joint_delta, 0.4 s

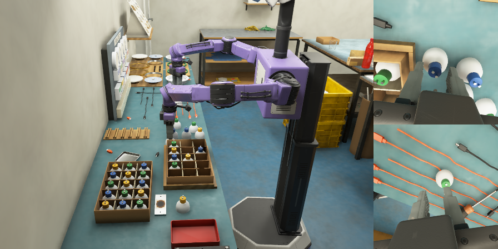R joints 101 57 78 88 -51 -106 19, 553 -331 142, 0 0 -100, 71 -71 0, 27. L joints 98 30 68 84 -55 -87 77, 555 131 59, 0 0 -100, 0 -100 0, 40. Torso joints 737. Base. Camera 422 1488 778, 4 -90 -44, -100 -4 1

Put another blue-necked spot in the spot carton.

L495498497497493509496500 B500500500
